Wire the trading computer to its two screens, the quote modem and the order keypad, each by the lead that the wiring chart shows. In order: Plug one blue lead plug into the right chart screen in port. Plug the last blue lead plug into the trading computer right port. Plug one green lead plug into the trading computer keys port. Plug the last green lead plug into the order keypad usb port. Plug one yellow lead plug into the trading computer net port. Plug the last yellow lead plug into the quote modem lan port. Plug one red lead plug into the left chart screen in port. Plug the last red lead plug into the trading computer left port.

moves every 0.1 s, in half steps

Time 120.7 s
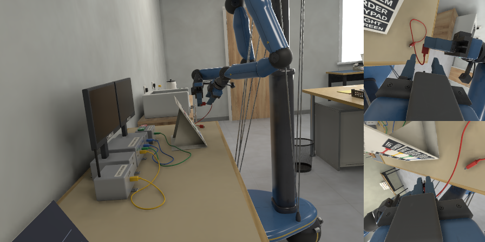C511 R520567672497570429503571570010e601515705 L532560668461565566503430571044e604508568

L500500502
L495508507502500502500
L487516514
L482524523
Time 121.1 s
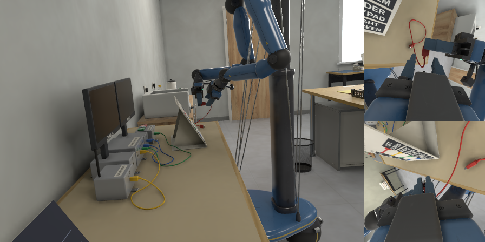C511 R520567672497570429503571570010e601515705 L530563670460564566503429570044e603508570

L481528529
L486524524
L491514515
L495506505
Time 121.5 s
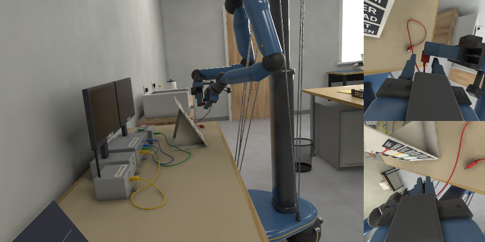C511 R520567672497570429503571570010e601515705 L527567675460564566503429570044e599511574

R502498500
hold
L500498500500500500460
L500500500500500500460
